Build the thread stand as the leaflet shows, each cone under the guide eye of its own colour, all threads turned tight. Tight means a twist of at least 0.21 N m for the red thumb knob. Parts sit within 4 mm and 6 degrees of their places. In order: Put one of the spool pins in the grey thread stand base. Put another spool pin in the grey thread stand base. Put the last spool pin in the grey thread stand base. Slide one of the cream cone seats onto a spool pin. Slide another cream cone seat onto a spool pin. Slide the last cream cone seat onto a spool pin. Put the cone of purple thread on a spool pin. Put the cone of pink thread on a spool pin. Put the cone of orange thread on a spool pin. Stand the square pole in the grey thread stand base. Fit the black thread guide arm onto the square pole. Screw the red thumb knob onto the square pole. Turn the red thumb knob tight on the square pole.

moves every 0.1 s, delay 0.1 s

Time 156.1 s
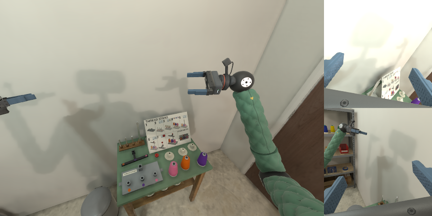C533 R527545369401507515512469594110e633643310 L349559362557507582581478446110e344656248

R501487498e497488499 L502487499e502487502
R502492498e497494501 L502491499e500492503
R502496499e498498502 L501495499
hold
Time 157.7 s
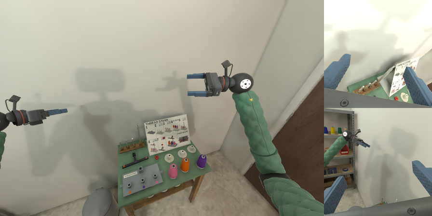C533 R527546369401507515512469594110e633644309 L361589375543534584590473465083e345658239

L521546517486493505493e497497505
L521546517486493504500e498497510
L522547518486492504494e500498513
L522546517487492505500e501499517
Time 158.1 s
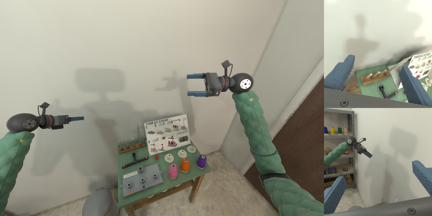C533 R526546369401507515512469594110e633644309 L369609382531553579594473481070e344657239

L522546517487493505494e504500521
L521546516486493505500e506502524
L522547517486493505493e509503528
L522546517486492505500e512504530
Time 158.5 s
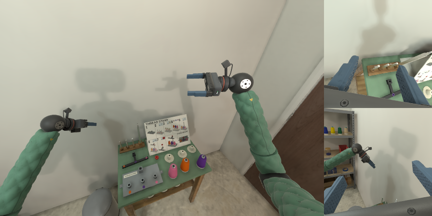C533 R526546369401507515512469594110e632644309 L378629390519569569597477496057e345658245

L522545516487492504494e516506531
L521545516487493504500e518507533
L521545515486493504494e520508534
L522546516486493505500e524508536
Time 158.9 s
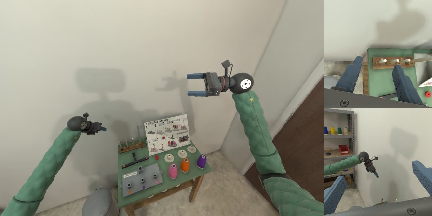C533 R526546368401507515512469594110e632644308 L386649397508582556598484510045e350660256

L522545516486492505493
L522544515487492504500e517499535
L522544515487493504496e504487537
L521542514489494504500e498481536
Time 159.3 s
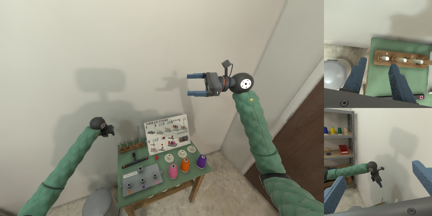C533 R526546368401507515512469594110e632644308 L395669404497592539597493523034e358662268

L520539513491495503500e503486533
L517530509495497501500e511496523
L514519506498499500500
L508508501
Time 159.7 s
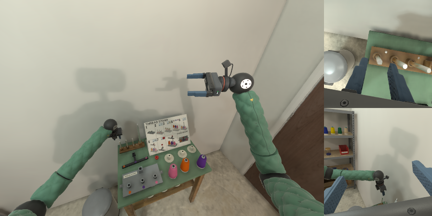C533 R526546368401507515512469594110e632644308 L403684409491596528596500529034e358657279

L503501499500500500500
L500498499
hold
hold
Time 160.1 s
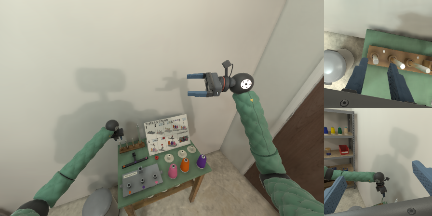C533 R526546368401507515512469594110e632644308 L404686410491596528596500530034e360658280

hold
L499498499
L499497498
hold
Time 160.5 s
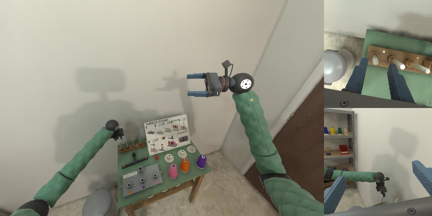C533 R526546368401507515512469594110e632644308 L404686410491596528596500529034e360658280

hold
hold
L500507500
L499517501
L499530501
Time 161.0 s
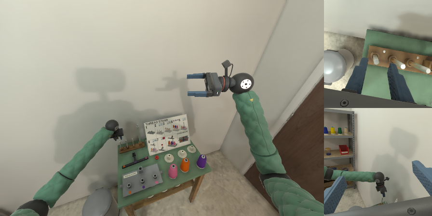C533 R526546368401507515512469594110e632644308 L404686410491596528596500529034e360658280

L498536502
L499535502
L499529502
L499523501
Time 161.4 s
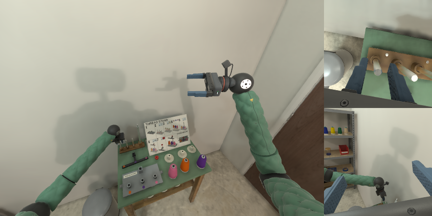C533 R526546368401507515512469594110e632644308 L403700411491596527596500529034e362660278

L499518499e510507502
L500510499
hold
hold
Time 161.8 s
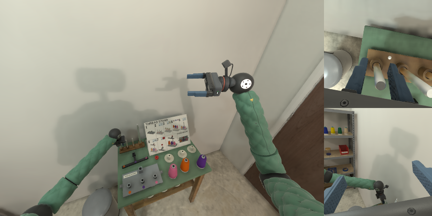C533 R526546368401507515512469594110e632644308 L403708411491596528596500529034e364662277

L500498499500500500466
hold
hold
hold
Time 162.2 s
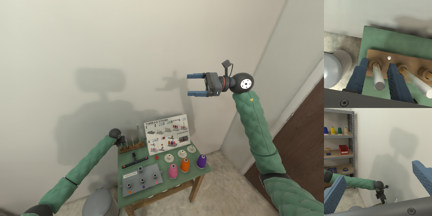C533 R526546368401507515512469594110e632644308 L403708411491596528596500529022e364662277

hold
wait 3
L500490499
L500480498
L501472496
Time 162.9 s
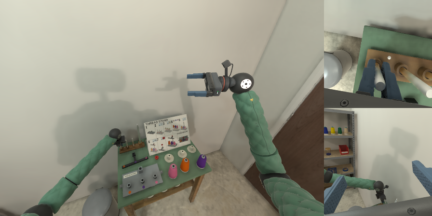C533 R526546368401507515512469594110e632644308 L403707411491596528596500529011e364662277

L503472491500501500500
L509479480500502500500
L515489468500504500500
L521495458500505500500
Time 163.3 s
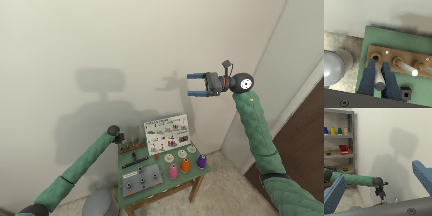C533 R526546368401507514512469594110e632644308 L405697408492596528596500528011e361660276

L523496454500506500500e495507476
L525497451499506500500
L524496450499507500500
L523496451500506500500
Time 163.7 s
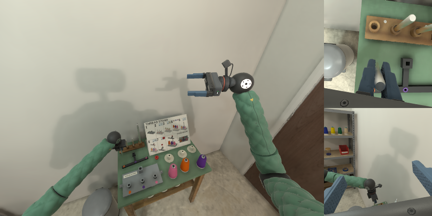C533 R526546368401507514512469594110e632644308 L414696389494596529598500520011e357662264

L524496451500506500500
L525496450500506500500
L525496450499507499500e497503477
L524497451499507499500
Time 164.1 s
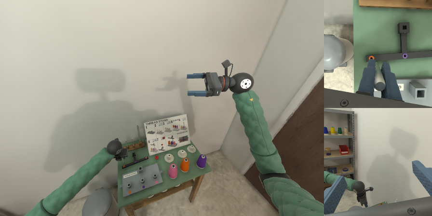C533 R526546368401507515512469594110e632644308 L424694370496595529599501511011e352662253

L524497450500506500500
L524496451500506500500
L523497454500506500500
L519499462500505500500
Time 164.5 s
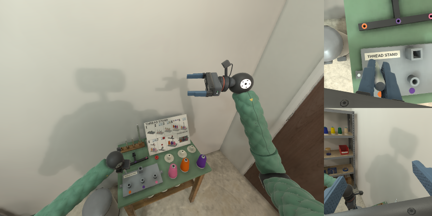C533 R526546368401507515512469594110e632644309 L434693350499596529600500502011e350662243

L514504471499504500500
L507510484
L503515493
L501510498
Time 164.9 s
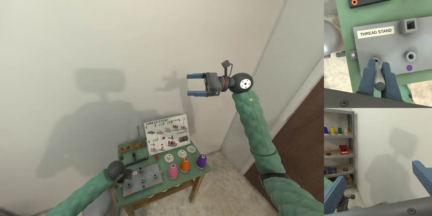C533 R526546369401507515512469594110e632644309 L440695338501596529600500497011e349663237

L500503499
L499499499
hold
hold
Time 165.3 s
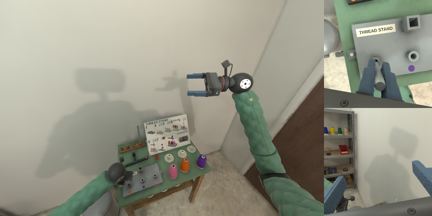C533 R526546369401507515512469594110e632644309 L440698337501596529600500497011e349663236

hold
L500503499
L500508499501500500500
L500511499
L500510499
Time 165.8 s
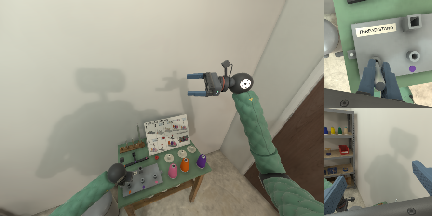C533 R526546369401507515512469594110e632644309 L440700337501596529600500497011e349663235

L500511500
L500512500
L500513499
L500512499
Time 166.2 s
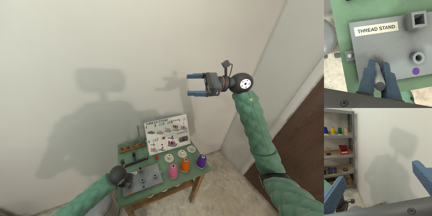C533 R526546369401507515512469594110e632644309 L440705338501596529600500497011e350664234

L500507499
hold
hold
hold
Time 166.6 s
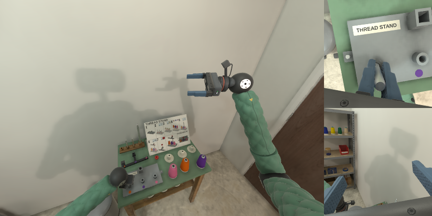C533 R526546369401507515512469594110e632644309 L440708338501596530600500497011e350664233

L500501499500500500521
hold
hold
hold
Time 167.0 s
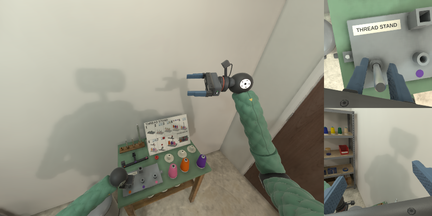C533 R526546369401507515512469594110e632644309 L440709338501596530600500497032e351664233

L500498500
L499497507500499500500
L498494517
L497491530500498500500
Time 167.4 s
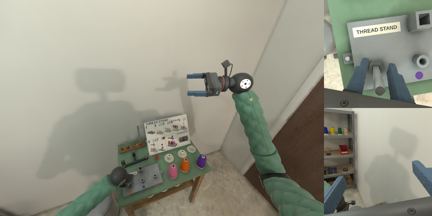C533 R526546369401507515512469594110e632644309 L440709340500596529600500497032e351664234

L495489540500496500500
L493488547500495500500
L492486550501495500500
L491486548501496500500
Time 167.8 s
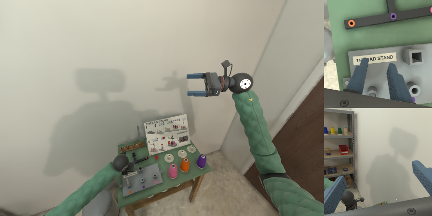C533 R526546369401507515512469594110e632644309 L438705357499596529600500503032e355667245

L488486548501496500500
L487486549500495500500
L485485549500495500500e516500538
L484486548501495500500
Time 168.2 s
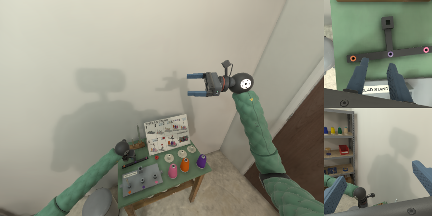C533 R526546368401507515512469594110e632644309 L433699378497596529600500509032e360667259

L483486547501495500500
L480485548501495500500
L479486545500495500500
L478487542500495500500
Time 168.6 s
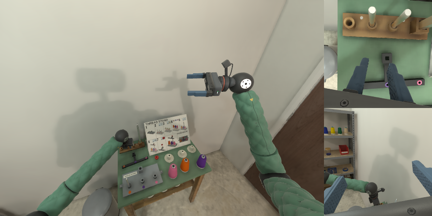C533 R526546368401507515512469594110e632644308 L425694397495595529599500516032e364665272

L479487539501495500500e512492530
L483490530501496500500e509493524
L488493520e501489520
L493495510e498490514
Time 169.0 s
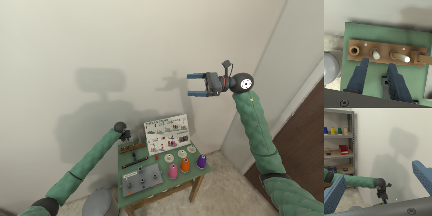C533 R526546368401507515512469594110e632644308 L418690412494596529597500522032e367661283

Le500495508
hold
hold
hold
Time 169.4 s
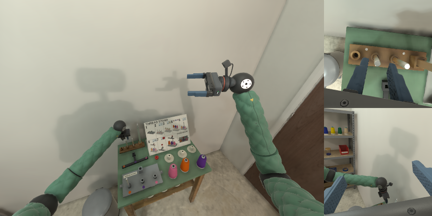C533 R526546368401507515512469594110e632644308 L417690414493595529597500522032e365658285

hold
L500499499500499500500
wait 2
L500506500
L500514501
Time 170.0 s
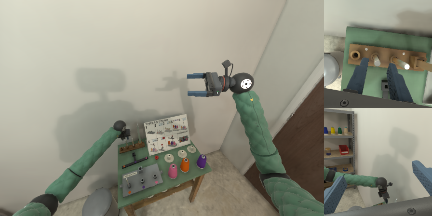C533 R526546368401507515512469594110e632644308 L417690414493595529597500523032e365659285

L499524502
L498529503
L498528502
L499523502
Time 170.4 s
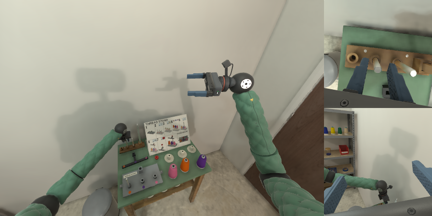C533 R526546368401507515512469594110e632644308 L416699415493595529597500523032e367660285

L499518501
L500514499
L500508498
L500502499
